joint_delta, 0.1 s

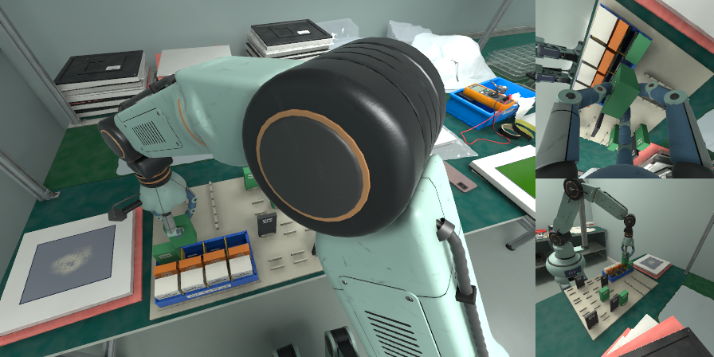R joints -38 22 90 -5 62 40, 392 315 944, -5 1 -100, 100 0 -5, 35, tips 0 -28 147, 21 12 146, -20 12 146. Torso joints 191. Base. Camera 52 190 1437, 63 -17 -75, -26 -96 0

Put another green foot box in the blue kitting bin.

R501498506499492500485t500508497i500495499m501494499 B500500500
